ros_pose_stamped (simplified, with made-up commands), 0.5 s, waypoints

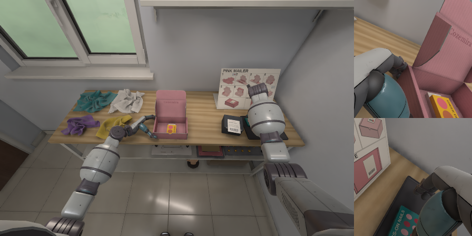R 752 -550 831, 0 0 -100, 4 -100 0, 119, tips 21 -13 152, 30 129 154, 5 130 155. L 664 148 797, 2 -89 -46, -100 -2 0, 119, tips 21 20 147, 30 -136 150, 6 -131 154. Base. Head 1 50. Camera 142 1 1514, 64 1 -77, 2 -100 0
right_pose: {position: {x: 0.7516, y: -0.5497, z: 0.8312}, orientation: {x: 1.000, y: 0.018, z: -0.001, w: 0.002}}
right_gripper: {position: 0.1190}
right_thumb: {thumb_x: 0.0214, thumb_y: -0.0132, thumb_z: 0.1520}
right_index: {index_x: 0.0300, index_y: 0.1290, index_z: 0.1538}
right_middle: {middle_x: 0.0054, middle_y: 0.1296, middle_z: 0.1547}
left_pose: {position: {x: 0.6639, y: 0.1480, z: 0.7975}, orientation: {x: 0.611, y: -0.599, z: 0.370, w: 0.362}}
left_gripper: {position: 0.1190}
left_thumb: {thumb_x: 0.0213, thumb_y: 0.0201, thumb_z: 0.1470}
left_index: {index_x: 0.0300, index_y: -0.1361, index_z: 0.1498}
left_middle: {middle_x: 0.0063, middle_y: -0.1305, middle_z: 0.1538}
base: {forward: 0.0000, left: 0.0000, turn_left: 0.000}
head: {pan: 0.019, tilt: 0.872}

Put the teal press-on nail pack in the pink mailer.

right_pose: {position: {x: 0.7373, y: -0.5372, z: 0.7998}, orientation: {x: 1.000, y: 0.023, z: -0.001, w: 0.002}}
right_thumb: {thumb_x: 0.0215, thumb_y: -0.0133, thumb_z: 0.1522}
right_index: {index_x: 0.0301, index_y: 0.1292, index_z: 0.1539}
right_middle: {middle_x: 0.0054, middle_y: 0.1291, middle_z: 0.1546}
left_pose: {position: {x: 0.6639, y: 0.1480, z: 0.7971}, orientation: {x: 0.612, y: -0.599, z: 0.369, w: 0.361}}
left_gripper: {position: 0.1184}
left_thumb: {thumb_x: 0.0198, thumb_y: 0.0113, thumb_z: 0.1489}
left_index: {index_x: 0.0296, index_y: -0.1236, index_z: 0.1540}
left_middle: {middle_x: 0.0054, middle_y: -0.1231, middle_z: 0.1546}
base: {forward: 0.0000, left: 0.0001, turn_left: 0.000}
